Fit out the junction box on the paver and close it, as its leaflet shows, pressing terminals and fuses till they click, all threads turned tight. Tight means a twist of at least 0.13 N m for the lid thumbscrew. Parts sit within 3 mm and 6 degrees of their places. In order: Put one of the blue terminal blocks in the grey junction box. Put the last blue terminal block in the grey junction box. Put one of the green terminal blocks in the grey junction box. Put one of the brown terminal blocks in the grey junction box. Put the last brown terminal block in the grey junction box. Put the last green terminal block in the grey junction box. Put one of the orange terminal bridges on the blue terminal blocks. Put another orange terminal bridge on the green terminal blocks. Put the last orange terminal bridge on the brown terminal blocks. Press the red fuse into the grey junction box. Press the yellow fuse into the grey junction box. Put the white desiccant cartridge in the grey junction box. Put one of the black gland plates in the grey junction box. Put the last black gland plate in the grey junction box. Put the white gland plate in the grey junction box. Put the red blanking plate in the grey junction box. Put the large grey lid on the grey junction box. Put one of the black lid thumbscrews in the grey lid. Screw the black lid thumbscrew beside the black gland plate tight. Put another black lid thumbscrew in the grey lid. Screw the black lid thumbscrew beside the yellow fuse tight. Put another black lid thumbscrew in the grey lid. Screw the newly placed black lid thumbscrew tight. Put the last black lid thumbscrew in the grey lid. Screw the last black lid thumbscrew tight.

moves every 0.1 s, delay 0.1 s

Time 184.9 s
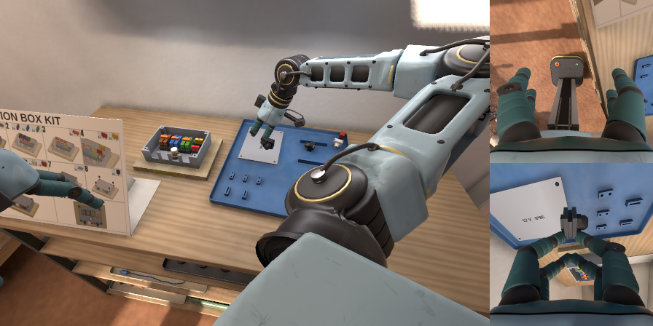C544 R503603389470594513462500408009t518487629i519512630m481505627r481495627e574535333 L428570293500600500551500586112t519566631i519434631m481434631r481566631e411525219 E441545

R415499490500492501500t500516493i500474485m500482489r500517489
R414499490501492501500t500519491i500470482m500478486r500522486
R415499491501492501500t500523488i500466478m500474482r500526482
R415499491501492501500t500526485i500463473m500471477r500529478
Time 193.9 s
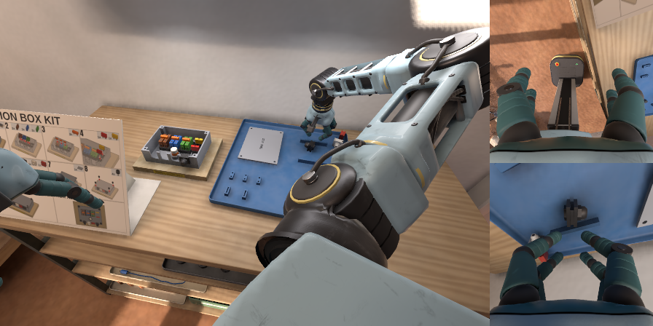C544 R562620415518594529415500553026t518479631i519521631m481521631r481479631e572533334 L428569293500600500551500586112t519566631i519434631m481434631r481566631e410525219 E441545

R500515498
R500512498
hold
hold
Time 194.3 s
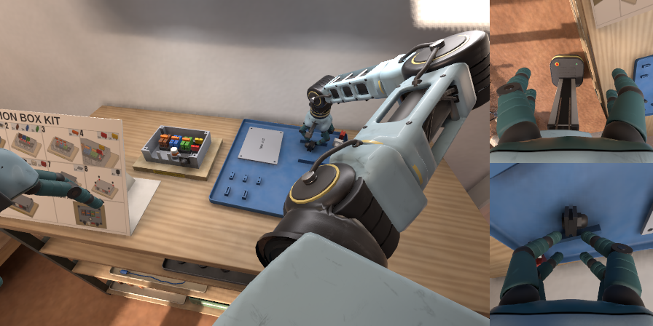C544 R562624415518594529415500553026t518479631i519521631m481521631r481479631e572534335 L428569293500600500551500586112t519566631i519434631m481434631r481566631e410525218 E441545

hold
Rt500506500i500495500m500494500r500506500
Rt500504499i500496499m500495499r500505499
Rt500514495i500480493m500479492r500521492
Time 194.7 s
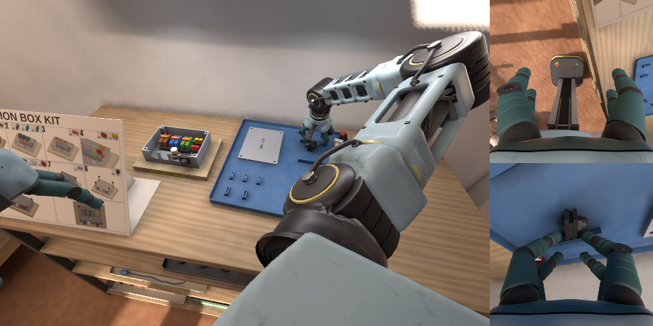C544 R562625415518594529415500553025t518480631i519521631m481521631r481479631e572534335 L428569293500600500551500586112t519566631i519434631m481434631r481566631e410525219 E441545

Rt500524488i500465481m500465480r500535480
Rt500529483i500459471m500459471r500541470
Rm500470477r500531476
Rt500527484i500460470m500469476r500532475
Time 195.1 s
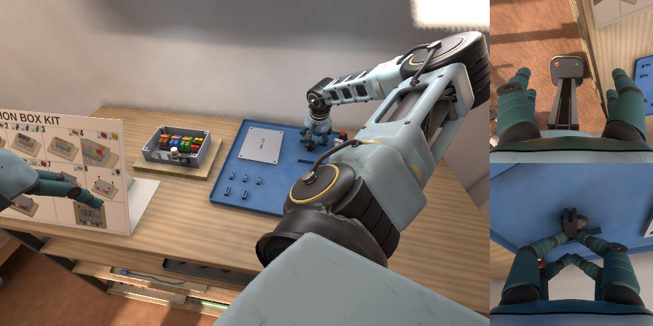C544 R562625415518594529415500553009t518487629i519513629m481505626r481495626e572534335 L428569293500600500551500586112t519566631i519434631m481434631r481566631e410525218 E441545

Rt500527484
hold
Rm500469475
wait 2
R500492499
R500483499
R497469498
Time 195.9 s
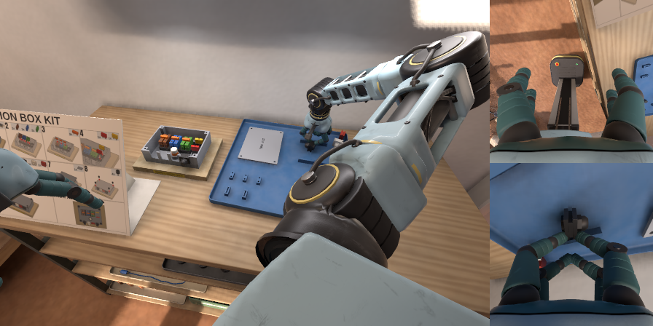C544 R562625415518594529415500553009t518488629i519513629m481505626r481496626e572534335 L428569293500600500551500586112t519566631i519434631m481434631r481566631e410525218 E441545

R491459497499497500500
R475452496497489500500
R457451494494481500500e502495495
R439459492493474500500
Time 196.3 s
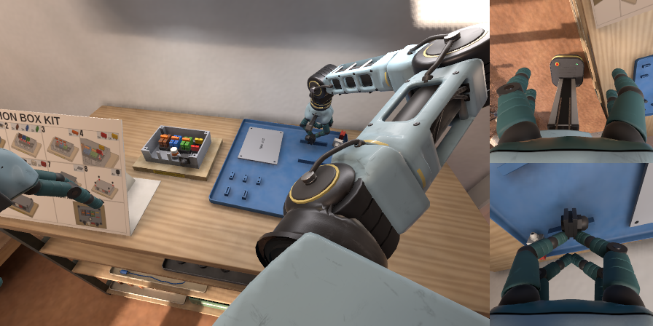C544 R560614415518594529414500550009t518488629i519513629m481505626r481496626e573530332 L428569292500600500551500586112t519566631i519434631m481434631r481566631e410525218 E441545

R427469490492470500500
R419482488493468501500
R415491487493467501500
R413496485494467501500
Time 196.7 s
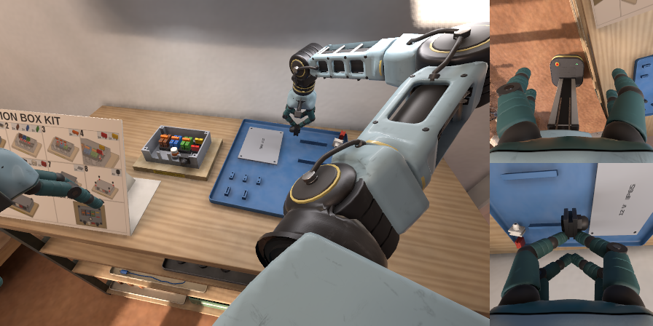C544 R536603412509596525402504520009t518488629i519513629m481505626r481496626e570532335 L428570293500600500551500586112t519566631i519434631m481434631r481566631e410525219 E441545

R413498484495467502500
R413499484496467502500
R414500484497467503500
R414500484497467503500
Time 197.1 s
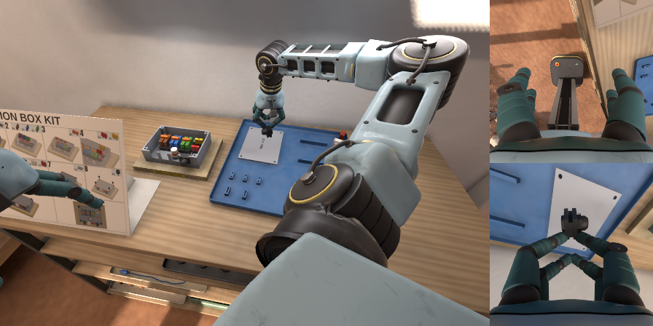C544 R513603408501598522401503489009t518488629i519513629m481505626r481496626e566537342 L428570293500600500551500586112t519566631i519434631m481434631r481566631e411525219 E441545

R414500483498467504500
R414499483499467504500
R414499482500467504500
R414498482501468504500e441547519
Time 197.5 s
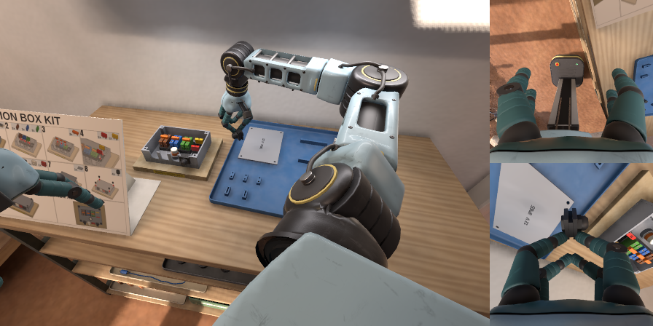C544 R486603403491598517411500455009t518488629i519513629m481505626r481496626e555551351 L428570293500600500551500586112t519566631i519434631m481434631r481566631e411525218 E441545

R414498481502468505500
R414497480503468505500
R414498480504467505500
R415498480504467505500
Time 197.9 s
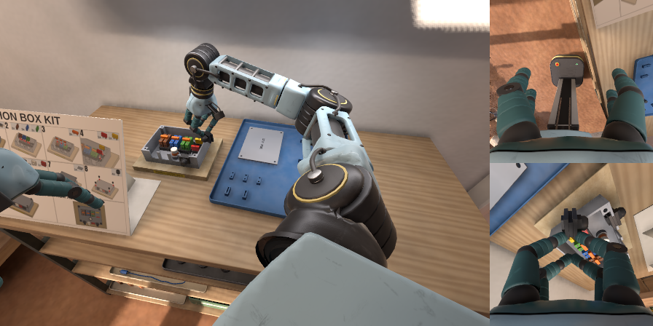C544 R457603397481597512434497425009t518488629i519513629m481505626r481496626e531566356 L429569292500600500551500586112t519566631i519434631m481434631r481566631e411525218 E441545

R416498480505468506500
R419498480506469506500
R425500481506471506500
R440504484506477505500
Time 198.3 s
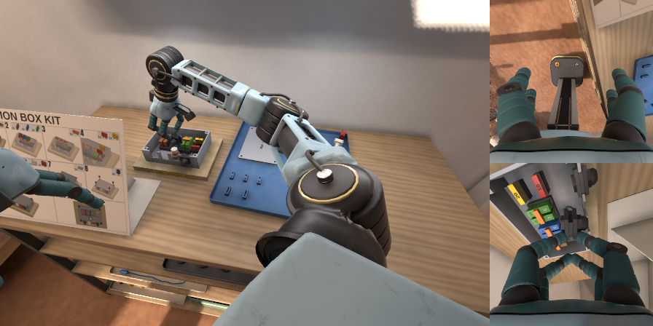C544 R434603392473596508460497408009t518488629i519513629m481505626r481496626e516569355 L429569292500600500551500586112t519566631i519434631m481434631r481566631e411525218 E441545

R458508489504484504500
R477508493
R490507497i500460469
hold
